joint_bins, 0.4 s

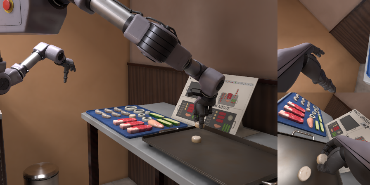R joints -14 59 85 88 -44 -47, 387 -561 938, 0 0 -100, 89 46 0, 31, tips 15 23 125, 22 69 125, 5 69 126, -12 42 58, -28 39 52. L joints -3 2 125 157 62 -166, 513 236 1088, 39 28 -88, -86 -23 -45, 96, tips 15 12 123, 26 -105 124, 5 -106 125, -16 -106 122, -40 -102 103. Torso joints 622. Base. Camera -703 -823 1261, 88 44 -17, 45 -89 0

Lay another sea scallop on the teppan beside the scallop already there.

152 111 85 135 112 87 42 128 128 128 128 128 128 128 128 128 128 128 128 128 128 128 128 128 128 128 128 128 255 128 128 128 128 128 128 128 128 128 128 128 128 128 128 128 128 128 128 128
